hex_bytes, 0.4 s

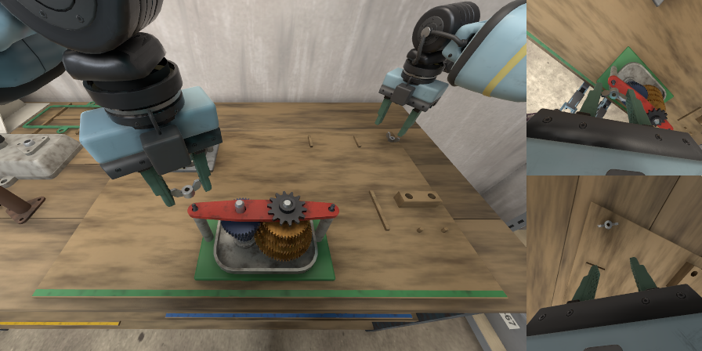R 333 302 440, 4 100 2, 60 0 -80, 53. L -105 216 167, -1 100 0, 87 1 50, 41. Base. Head 0 49. Camera 396, 0 75 66, 100 0 0

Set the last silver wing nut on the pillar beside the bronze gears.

AB87AD96C80182594283B800800800800800800FC9800800800800800
